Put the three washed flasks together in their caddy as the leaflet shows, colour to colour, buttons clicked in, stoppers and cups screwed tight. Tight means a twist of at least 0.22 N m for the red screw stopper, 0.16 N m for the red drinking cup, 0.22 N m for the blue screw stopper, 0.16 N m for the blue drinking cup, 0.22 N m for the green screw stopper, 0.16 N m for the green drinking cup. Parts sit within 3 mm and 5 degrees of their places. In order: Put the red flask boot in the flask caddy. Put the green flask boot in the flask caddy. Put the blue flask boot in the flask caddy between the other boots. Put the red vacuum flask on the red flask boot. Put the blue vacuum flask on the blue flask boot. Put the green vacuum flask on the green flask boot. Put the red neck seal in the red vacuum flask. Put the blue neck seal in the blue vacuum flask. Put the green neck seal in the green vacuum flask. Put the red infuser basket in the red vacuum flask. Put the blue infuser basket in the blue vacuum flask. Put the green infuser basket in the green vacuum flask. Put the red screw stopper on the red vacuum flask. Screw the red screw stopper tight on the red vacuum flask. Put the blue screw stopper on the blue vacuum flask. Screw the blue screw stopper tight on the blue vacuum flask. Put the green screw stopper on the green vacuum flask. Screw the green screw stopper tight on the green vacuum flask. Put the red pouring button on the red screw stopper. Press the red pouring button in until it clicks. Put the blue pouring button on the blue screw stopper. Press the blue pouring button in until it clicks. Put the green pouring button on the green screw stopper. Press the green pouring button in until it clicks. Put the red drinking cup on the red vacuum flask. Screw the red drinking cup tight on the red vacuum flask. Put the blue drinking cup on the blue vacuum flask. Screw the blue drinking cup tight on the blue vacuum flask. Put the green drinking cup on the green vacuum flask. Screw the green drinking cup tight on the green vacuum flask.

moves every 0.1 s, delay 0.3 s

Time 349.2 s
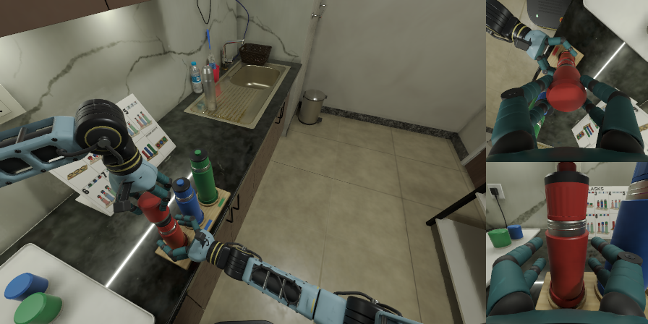C547 R448646312408500538538500592067t519458631i519542631m481542631r481458631e560619254 L446602313500600500401500483036t519526631i519473631m481472631r481526631e384552269

Rt500505500i500495500m500495500r500505500 L503520499500495500500i501524492m501524492r501478493
Rt500505500i500495500m500495500r500505500 L502524499500495500500i501524492m501524492r501478493
Rt500505500i500495500m500495500r500505500 L501525498501495500500i501524492m501524492r501478493
Rt500499500i500500499m500500499r500505500 L501525498501495500500i501524492m501524492r501478493
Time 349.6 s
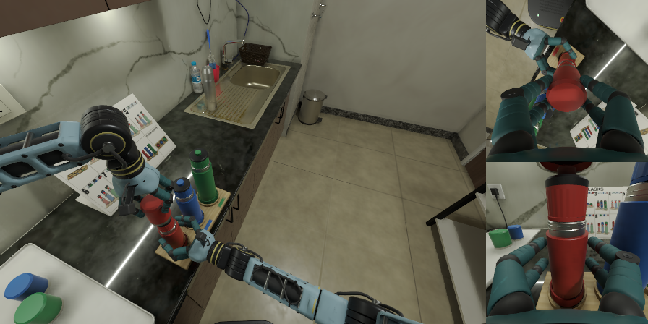C547 R448645312408500538538500592055t519465631i519536631m481536631r481463631e561619254 L447607312500600500402500478036t519526631i519473631m481472631r481526631e384554269

Rt500501500i500499500m500499500r500501500 L501524498501495500500i501524492m501524492r501478493
Rt500509499i500486498m500486498r500513498 L501519499i501524492m501524492r501478493
Rt500519496i500471493m500471493r500526493 L501512499500501500500i501524492m501524492r501478493
Rt500525492i500462486m500462486r500537486 L501506499500521500500i501524492m501524492r501478493
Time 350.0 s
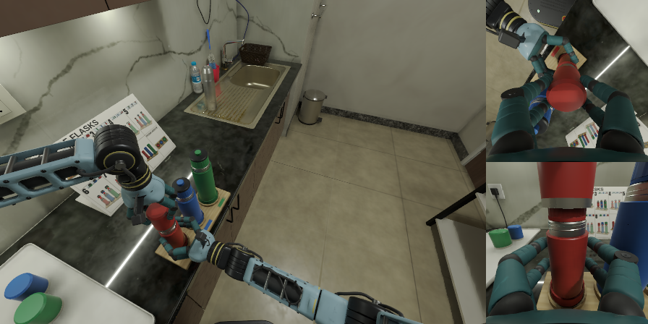C547 R448645312408500538538500592054t519466631i519536631m481535631r481466632e561619254 L447617312500600500404500472036t519526631i519473631m481472631r481526631e384557269

Ri500463487 L501502499500545500500i501524491m501524492r501478493
Rt500524493m500464487 L501501499500562500500i501524492m501524492r501478493e500496501
R501500500499500501500r500535487 L501501499500568500500i501524492m501524492r501478493
L501501499500570500500i501524492m501524492r501478493
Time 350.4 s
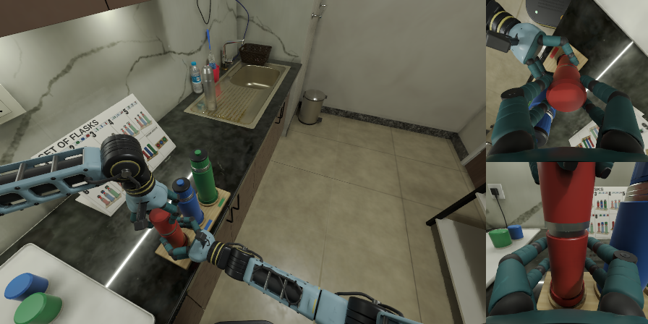C547 R448645312408500539539500592048t519469630i519533631m481533631r481468631e561619254 L447620312500600500400500504036t519526631i519473631m481472631r481526631e384558269

L501501499500570501500i501524492m501524492r501478493
R501499500500500500500 L501501499500570501500i501524492m501524492r501478493
L501501498500570500500i501524492m501524492r501478493
L501501498500570500500i501524492m501524492r501478493e500498500
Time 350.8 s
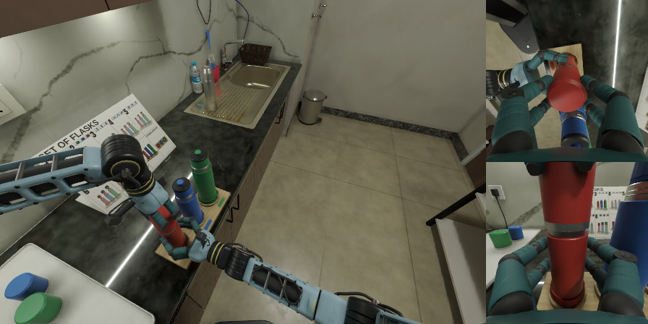C547 R448646312408500539539500592048t519468630i519533631m481533631r481468631e561619254 L447620313500600500438500578036t519526631i519473631m481473631r481527631e384557270

Re499501497 L501501498500570500500i501524492m501524492r502478493
L501501498500570500500i502523492m502523492r502478493
L501501498500570500500i502523492m502523492r502478493e500496501
L501501498500570500500i502523492m502523492r502478493
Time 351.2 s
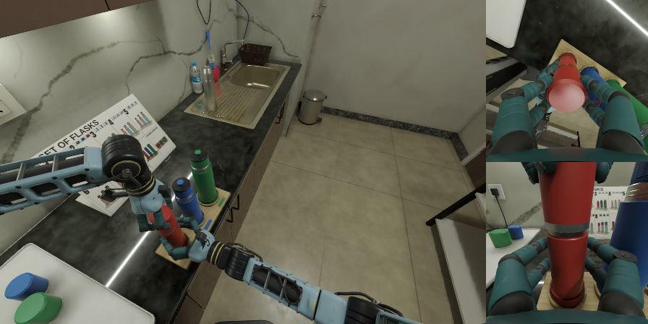C547 R448646312408500538538500592048t519468630i519533631m481533631r481468631e561619254 L447620313500600500520500598036t519526631i519473631m481473631r481527631e384557270

L501501498500570500500i502523492m502523492r502477493
L501501498500570500500i502523492m502523492r502477492
L500501498500570500500i502523492m502523492r502477492
L500501498500570500500i502523492m502523492r502477492
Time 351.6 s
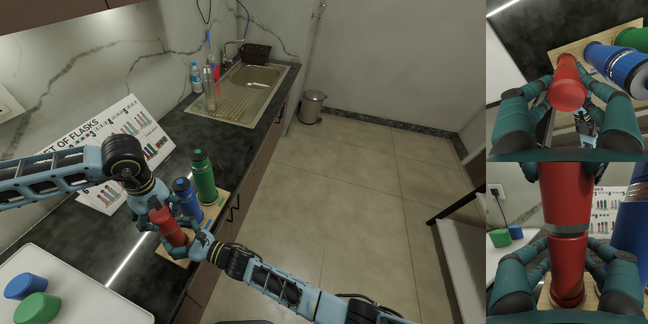C547 R448645312408500538538500592048t519468630i519533631m481533631r481468631e561620253 L447620313500600500582500557036t519526631i519473631m481473630r481527631e384555270

L501501498500570500500i502523492m502523492r502477492e501497501
L501501498500570500500i502523492m502523492r502477492
L501501499500570500500i502523492m502523492r502477492
L500501498500570500500i502523492m502523492r502477492
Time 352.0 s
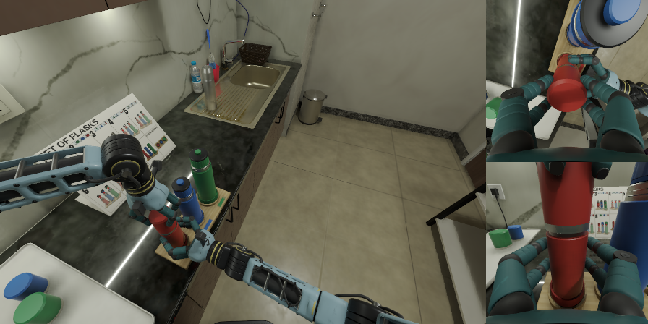C547 R448645312408500538538500592048t519468630i519533631m481533631r481468631e560620253 L447620313500600500597500475036t519526631i519473631m481473630r481527631e384555270

L500501498500570500500i502523492m502523492r502477492
L500501498500570500500i502523492m502523492r502477492
L501501499500570500500i502523492m502523493r502478493e500497501
L501501499500570500500i502523492m502523493r502478493
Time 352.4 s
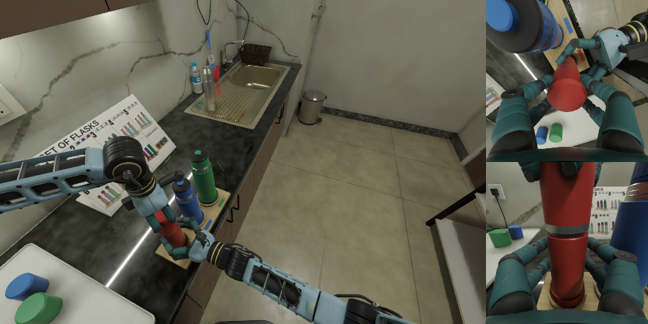C547 R448646312408500538538500592048t519468630i519533631m481533631r481468631e560620253 L447621313500600500533500406036t519526631i519473631m481473630r481527631e384556270

L501501498500569501500i502523492m502523492r502478493
L501501498500559501500i502523492m502523492r502478493
L500501498500546500500i502523492m502523492r502478493
L500501499500528500500i502523492m502523493r502478493
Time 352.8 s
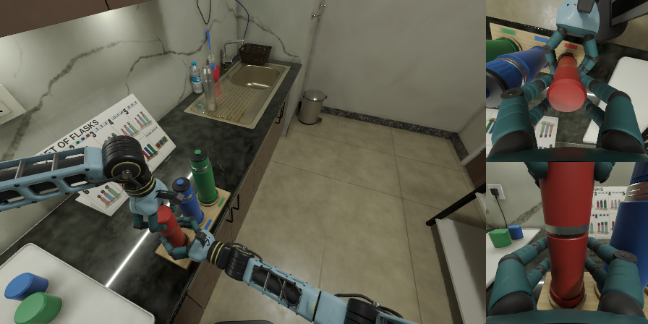C547 R448645312408500538538500592048t519468630i519533631m481533631r481468631e560620253 L447620313500600500450500413036t519526631i519473631m481473631r481527631e384554270

Li502523492m502523493r502478493
Li502523492m502523493r502478493
Li502523492m502523493r502478493
Li502523492m502523493r502478493
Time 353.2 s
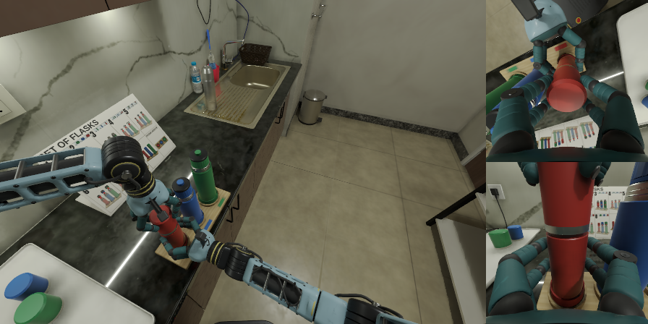C547 R448645312408500539539500592048t519468630i519533631m481533631r481468631e560620253 L447621313500600501425501434036t519526631i519473631m481473631r481527631e384555270

Lt499489497i501519494m501519494r501482494
L501500498t500496499i501507498m501507498r501493498
L501499498500498500500t500501500i500499500m500499500r500501500
L501499498500479500500t500503500i500497500m500497500r500503500
L501499499500456500500t500505500i500496500m500496500r500505500e500497501
L501499499500438500500t500508500i500494500m500494500r500507500
L501499499500432500500i500494500m500495500r500507500
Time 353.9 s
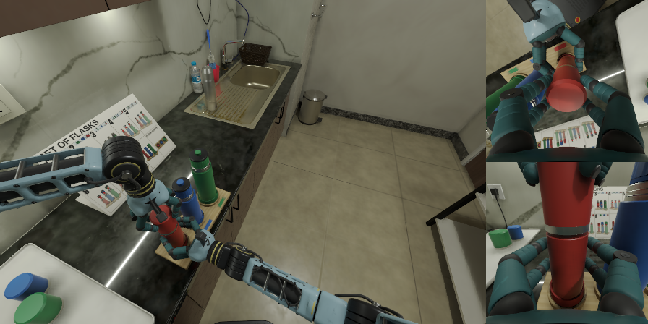C547 R448645312408500539539500592048t519468630i519533631m481533631r481468631e560620253 L447620312500600500426500432039t519527631i519471631m481470631r481528631e384555270

L501499499500431500500t500504500m500497500r500504500
L501499499500431500500i500499500m500499500
L501499499500431500500m500501500
L501499499500431500500e500501500
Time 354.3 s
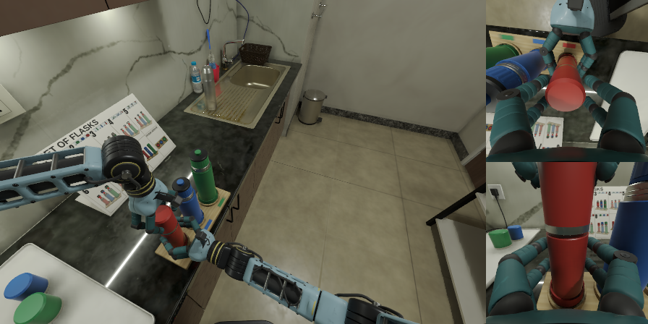C547 R448645312408500538538500592048t519469630i519533631m481533631r481468631e561620253 L447620312500600500492500400053t519534631i519465631m481465631r481534631e384554270

L501499499500431500500
L501499499500431500500
L501500498500431500500
L501500498500431500500e500500500
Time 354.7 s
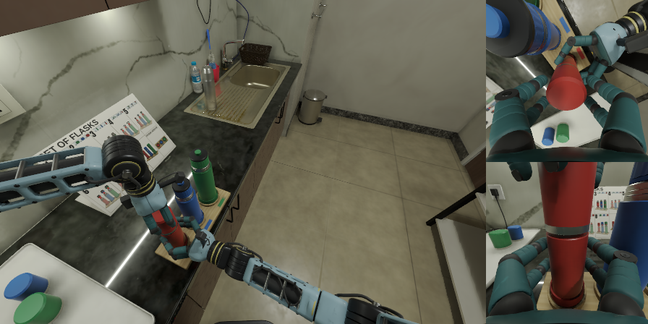C547 R448646312408500538538500592048t519469630i519533631m481533631r481468631e560620253 L447620312500600500578500437054t519535631i519465631m481465631r481535631e384555270

L501500499500431500500
L502499499500431501500
L502499499500431501500
L501499499500431501500
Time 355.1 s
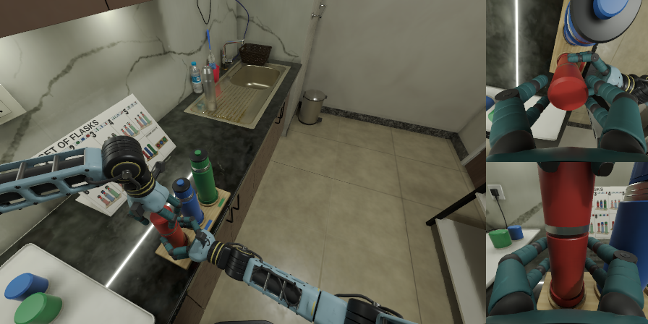C547 R448645312408500538538500592048t519469630i519533631m481533631r481468631e561620253 L447621312500600500600500508053t519535631i519465631m481465631r481535631e384556269

L501499499501431500500e500499500
L501500499500431500500
L501500499500431500500
L501499499500431500500
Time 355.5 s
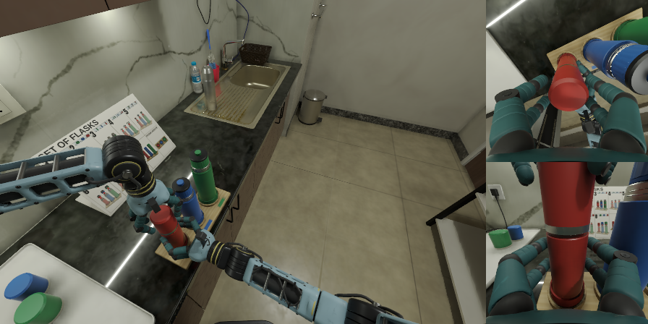C547 R448645312408500538538500592048t519469630i519533631m481533631r481468631e561620253 L447620312500600500549500587053t519535631i519465631m481465631r481535631e384556270

L501499499500431500500
L501499498500431500500e500500500
L501500499500431500500
L501499499500431500500
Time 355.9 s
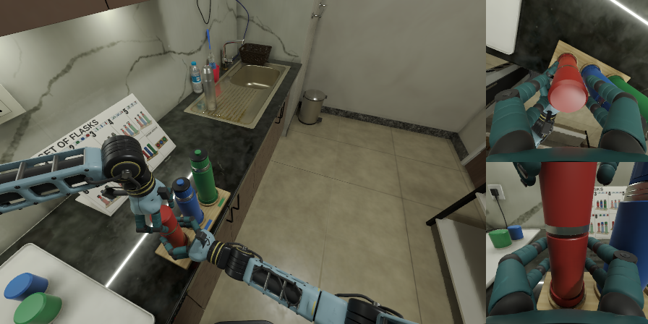C547 R448645312408500538538500592048t519469630i519533631m481533631r481468631e561620253 L447620312500600500476500597053t519535631i519465631m481465631r481535631e384557269

L501500499500431500500
L501499499500433500500
L501500499500442500500e501501501
L501499499500455500500
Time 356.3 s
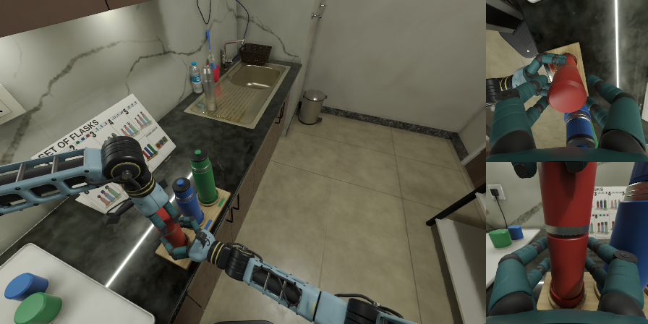C547 R448645312408500538538500592048t519469630i519533631m481533631r481468631e560620253 L447620312500600500411500545053t519535631i519465631m481465631r481535631e384558269

L501499499500473500500
L501499499500487500500
hold
hold
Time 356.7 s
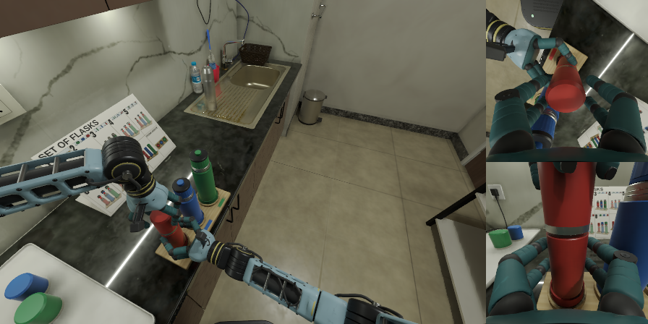C547 R448646312408500538538500592048t519469630i519533631m481533631r481468631e560620253 L447621312500600500403500475053t519535631i519465631m481465631r481535631e384558269

hold
hold
hold
L502499498
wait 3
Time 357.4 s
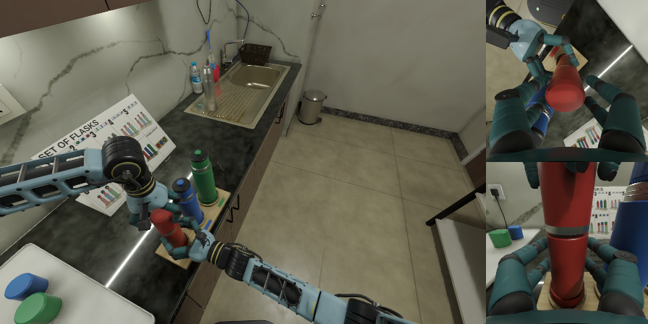C547 R448646312408500538538500592048t519469630i519533631m481533631r481468631e560620253 L447621312500600500404500472053t519535631i519465631m481465631r481535631e384558269

Lt500495500i500505500m500505500r500495500
hold
Li500505500
Lt500495500i500505500m500500501r500495500
Li500505500m500499500r500496500
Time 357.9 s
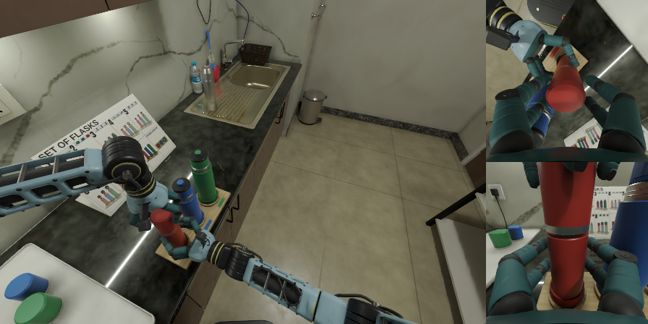C547 R448646312408500538538500592048t519469630i519533631m481533631r481468631e560620253 L447621312500600500404500472046t519531631i519468631m481468631r481532631e384558269

Lt500496500i500505500r500495500
Lt500496500i500499500r500501500
Lt500496500i500499500
Lt499500500i500502500m500502500r500498500
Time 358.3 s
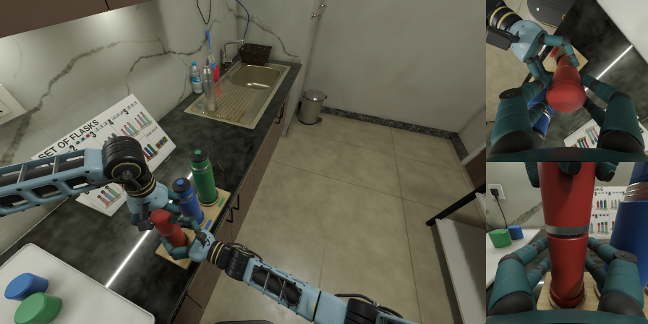C547 R448646312408500539539500592048t519469630i519533631m481533631r481468631e560620253 L447621312500600500404500472039t519526631i519470631m481467631r481529631e384558269

Lt500497499i500510498m500508499r500492499
L502499499500503500500t500494498i500516496m500514497r500486497
L501500499500522500500t500491498i500517496m500516497r500484496
L501500499500545500500
L501500499500562500500i500514497r500484496e500496501
L501500499500568500500
L502500499500569500500
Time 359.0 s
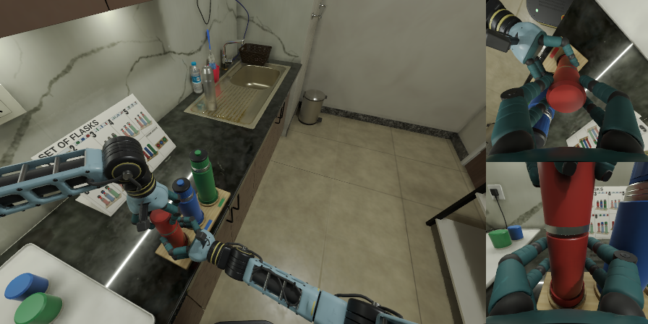C547 R448646312408500539539500592048t519469630i519533631m481533631r481468631e560620253 L447621312500600500401500487034t519524630i519474631m481470631r481528631e384558269

L502500499500569500500
L502500499500569500500
L501501499500570500500
R500500499 L501501498500570500500e501498501
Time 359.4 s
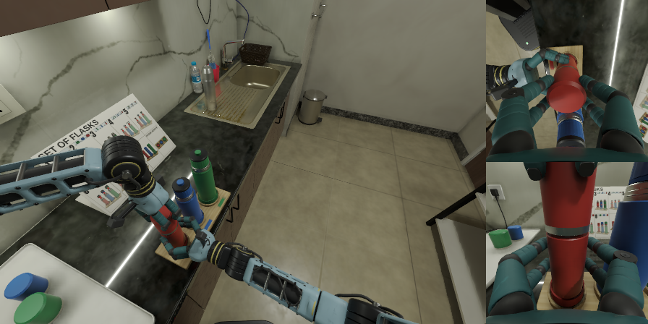C547 R448645312408500539539500592048t519469630i519533631m481533631r481468631e561620253 L447620312500600500431500573034t519524630i519474631m481470631r481528631e384557270

L501501498500569500500
L502500498500569500500
L502501498500569500500
L502501498500570500500e500497501
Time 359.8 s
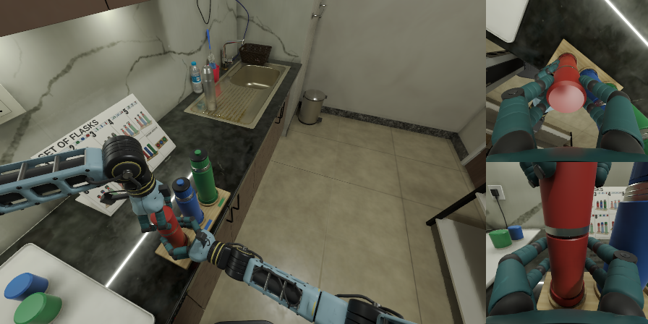C547 R448646312408500538538500592048t519468630i519533631m481533631r481468631e560620253 L447621313500600500511500599034t519524630i519474631m481470631r481528631e384557270

L501500498500570500500
L501500498500570500500
L501500498500569500500
L501501497500569500500
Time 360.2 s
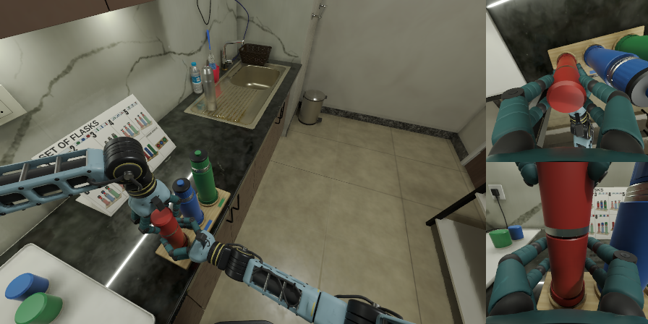C547 R448646312408500538538500592048t519468630i519533631m481533631r481468631e560620253 L447621313500600500577500564034t519524630i519474631m481470631r481528631e384556270

L501501497500569500500
L501500497500570500500e501497501
L501500498500570500500
L501500498500569500500
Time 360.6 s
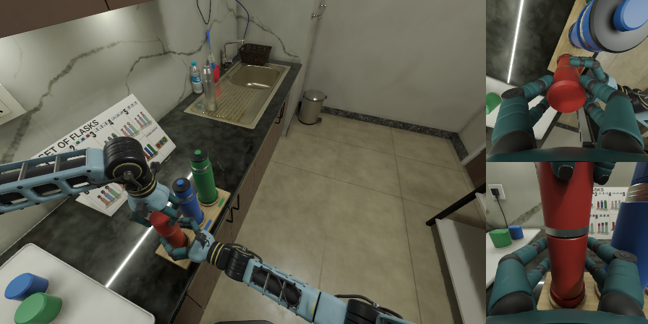C547 R448646312408500538538499592048t519468630i519533631m481533631r481468631e560620253 L447621313500600500599500483034t519524630i519474631m481470631r481528631e384556270

L500500498499569501500
L500500498500569501500
L500500498500569500500e501497501
L501501498500569500500
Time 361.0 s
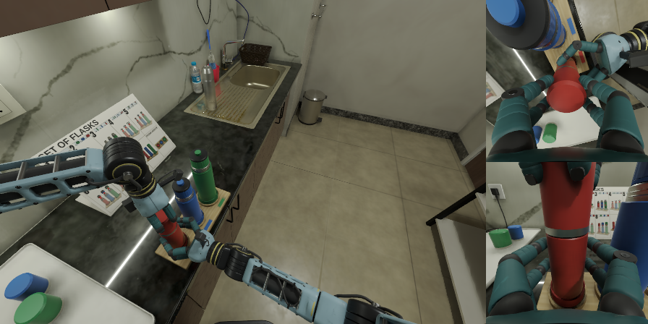C547 R448645312408500538538500592048t519468630i519533631m481533631r481468631e560620253 L447621312500600501551500414034t519524630i519474631m481470631r481528631e384555270

L501500499500568500500
L501500499500559501500
L500500500500546501500
L500500499500528501500
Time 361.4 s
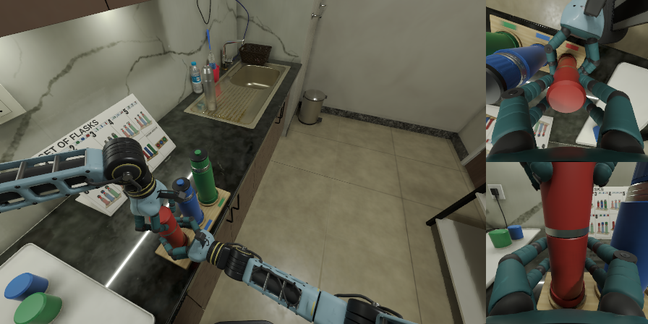C547 R448645312408500538538500592048t519468630i519533631m481533631r481468631e560620253 L447621312500600500457501410034t519524630i519474631m481470631r481528631e384554270

hold
L501500499
hold
hold
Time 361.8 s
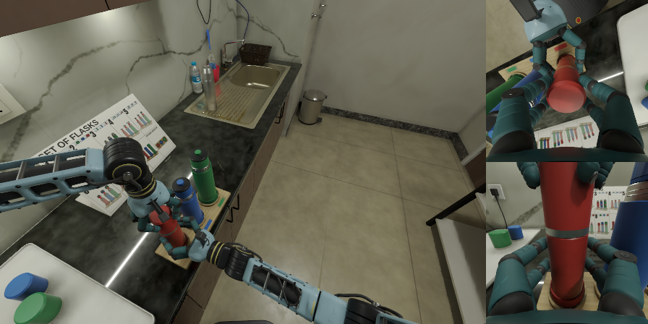C547 R448645312408500539539500592048t519468630i519533631m481533631r481468631e560620253 L447621312500600500424500436034t519524630i519474631m481470631r481528631e384555270

L501499499t500496499i500507498m500508499r500491498
L501499499500496500500t500499500i500501500m500501500r500499500
L501499499500477500500t500502500i500498500m500498500r500502500
L501499499500455500500t500504500i500496500m500496500r500504500e500497501
L501499499500440500500t500509500i500493500m500494500r500507500
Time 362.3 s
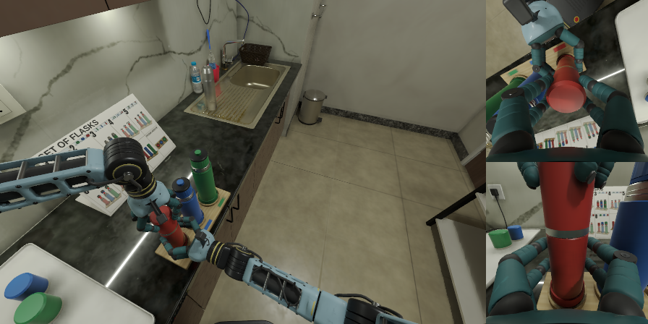C547 R448645312408500538538500592048t519468630i519533631m481533631r481468631e560620253 L447621312500600500426500433036t519525631i519472631m481469631r481529631e384555270

L501499500500435500500t500510500i500493500m500493500r500507500
L501499500500434500500t500507500i500494500m500497500r500503500
L501500499500434500500t500502500i500498500m500501500
L501500499500434500500m500503500
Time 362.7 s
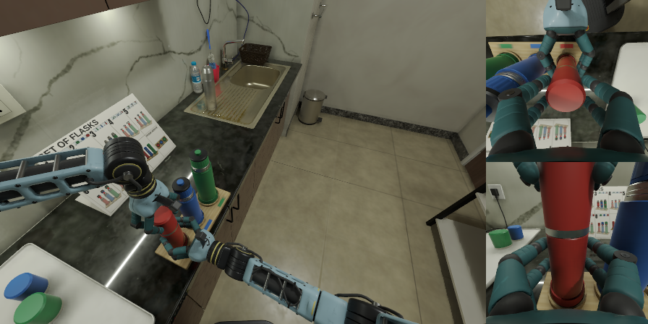C547 R448645312408500538538500592048t519468630i519533631m481533631r481468631e560620253 L447621312500600500479500402049t519532631i519467631m481464631r481534631e384554270

L501500498501434500500
L501499499501434500500e500498500
L501499499500436500500
L501499499500445500500
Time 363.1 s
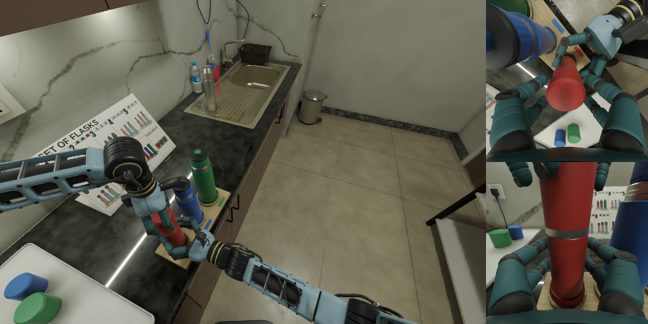C547 R448645312408500538538500592048t519468630i519533631m481533631r481468631e561620253 L447621312500600500558500418053t519534631i519465631m481464631r481535631e384555270

L501499499500458500500
L501499499500475500500
hold
Rt500523494i500463486m500463486
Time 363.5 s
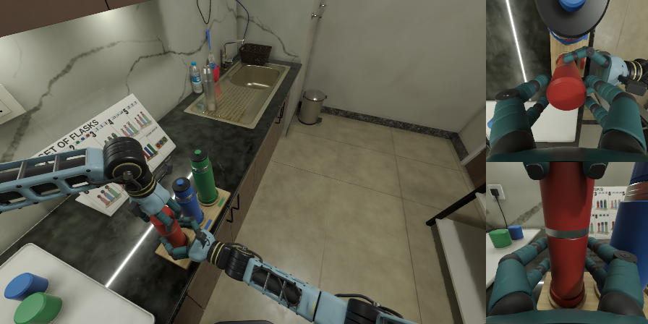C547 R448645312408500538538500592048t519468630i519533631m481533631r481468631e560620253 L447621312500600500597500475053t519534631i519465631m481465631r481535631e384555270

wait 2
Lt499495500i500505500m500505500r500495500
hold
Li500505500m500505500r500495500
Lt500496500i500505500m500505500r500495500
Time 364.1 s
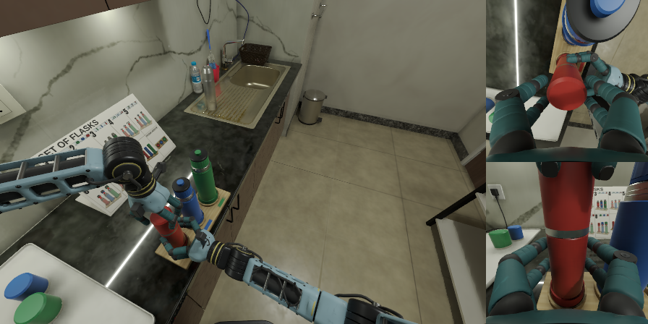C547 R448645312408500538538500592048t519468630i519533631m481533631r481468631e560620253 L447621312500600500599500484053t519534631i519465631m481465631r481535631e384555270

Lt500500501i500505500m500505500r500495500
Li500501500m500505500r500495500
Lt500501500m500501500r500495500
Lt500495499i500506499m500505499r500495499
